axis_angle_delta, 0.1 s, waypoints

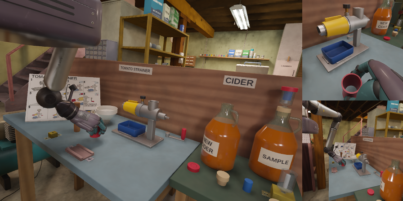R 397 227 807, 49 28 -83, 51 -86 1, 33, tips 14 22 124, 24 69 126, 6 71 124, -10 41 56, -22 42 51. Camera -37 -335 1110, 82 53 -21, 56 -82 9

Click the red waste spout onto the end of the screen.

position: 0.5 -0.1 2.1; rotation: -0.88 0.36 0.32 4.9; gripper: 1.8; thumb: 0.5 2.9 -0.8; index: -0.2 -2.1 -0.7; middle: -0.1 -1.1 -0.3; ring: 0.1 0.0 0.1; little: 0.1 -0.1 0.1
